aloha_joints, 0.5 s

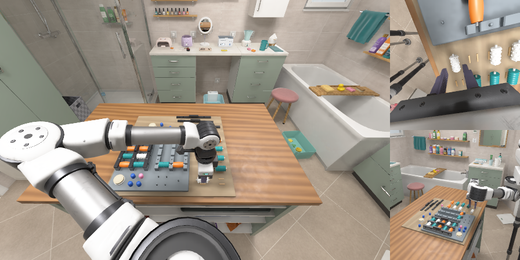R joints -54 104 91 143 82 78 11, 522 -90 69, -1 0 -100, 99 -15 -1, 36. Torso joints 644. Base. Camera 251 -13 589, 71 -11 -70, -16 -99 0
[-0.941, 1.814, 1.589, 2.489, 1.430, 1.370, 0.187, 0.32, 0.644, 0.000, 0.000, 0.000]

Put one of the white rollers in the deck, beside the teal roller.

[-0.934, 1.800, 1.627, 2.490, 1.467, 1.356, 0.181, 0.32, 0.644, 0.000, 0.000, 0.000]
